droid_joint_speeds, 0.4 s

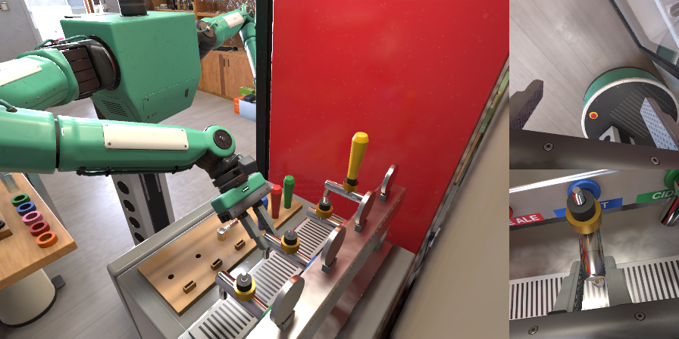R joints 99 55 -117 119 -142 67 -85, 619 -294 1015, 67 -16 -73, -23 -97 0, 23. L joints 40 100 -91 130 -122 46 -109, 243 482 832, 1 -1 -100, 48 -88 1, 110. Torso joints 703. Base. Camera 781 -648 1431, -39 74 -55, 88 47 -1

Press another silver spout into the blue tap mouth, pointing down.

[0.00, 0.04, 0.00, 0.14, -0.05, 0.09, 0.07, 1.00, 0.00, 0.01, -0.01, 0.01, -0.01, -0.02, 0.00, 0.00, 0.000, 0.001, 0.000, 0.002]
